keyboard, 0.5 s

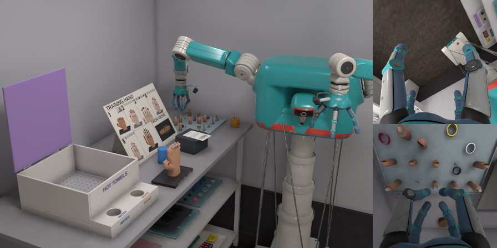R -30 829 2406, -1 100 -1, -94 -1 -33, 27, tips 0 -20 123, 20 0 123, 0 20 123, -20 0 123. L 494 572 1452, 0 100 0, -93 0 36, 126, tips 0 73 123, 73 0 123, 0 -73 123, -73 0 123. Base. Camera 921, 0 36 93, 100 0 0

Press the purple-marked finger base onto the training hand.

R> d2 f4 x1
